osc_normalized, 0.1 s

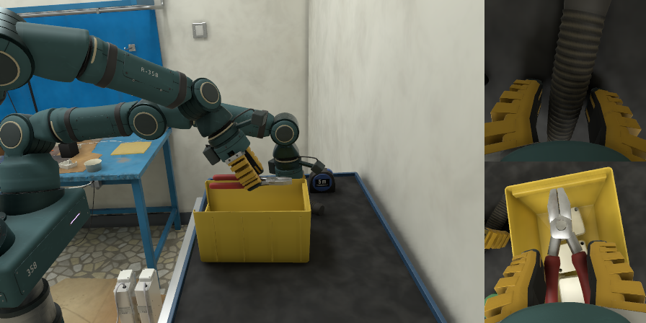R 679 -56 167, 51 -4 -86, -7 -100 0, 42. L 771 116 18, 8 0 -100, -67 -74 -5, 45. Camera 703 -782 499, -6 92 -38, 100 4 -6

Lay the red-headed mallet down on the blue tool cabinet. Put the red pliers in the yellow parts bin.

[0.002, 0.000, -0.036, 0.000, 0.000, 0.000, 0.24, -0.003, -0.004, 0.042, 0.000, 0.000, 0.000, 0.00]
